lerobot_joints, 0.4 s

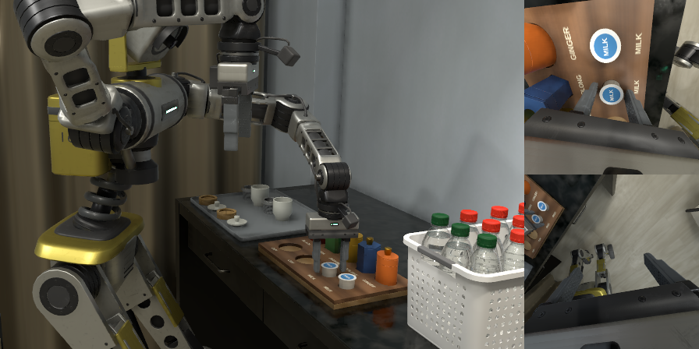R joints -8 126 37 119 -46 93 -135, 304 -265 391, 0 0 -100, 0 -100 0, 110. L joints 82 22 -106 87 -96 70 -8, 455 76 41, 0 0 -100, -97 -26 0, 49. Torso joints 375. Base. Camera 485 -1259 576, -14 96 -24, 99 14 2
{"right_j1.pos": -7.5, "right_j2.pos": 125.6, "right_j3.pos": 37.1, "right_j4.pos": 119.3, "right_j5.pos": -46.3, "right_j6.pos": 92.8, "right_j7.pos": -135.1, "right_grip.pos": 100, "left_j1.pos": 82.2, "left_j2.pos": 22.1, "left_j3.pos": -106.4, "left_j4.pos": 86.6, "left_j5.pos": -96.3, "left_j6.pos": 70.4, "left_j7.pos": -8.2, "left_grip.pos": 45, "t1.pos": 374.7, "forward.pos": 0.0, "left.pos": 0.0, "turn_left.pos": 0.0}

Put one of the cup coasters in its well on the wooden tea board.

{"right_j1.pos": -7.5, "right_j2.pos": 125.7, "right_j3.pos": 37.1, "right_j4.pos": 119.3, "right_j5.pos": -46.2, "right_j6.pos": 92.8, "right_j7.pos": -135.1, "right_grip.pos": 100, "left_j1.pos": 84.8, "left_j2.pos": 24.6, "left_j3.pos": -105.3, "left_j4.pos": 90.7, "left_j5.pos": -95.1, "left_j6.pos": 72.6, "left_j7.pos": -6.3, "left_grip.pos": 45, "t1.pos": 374.7, "forward.pos": -0.1, "left.pos": 0.0, "turn_left.pos": 0.0}
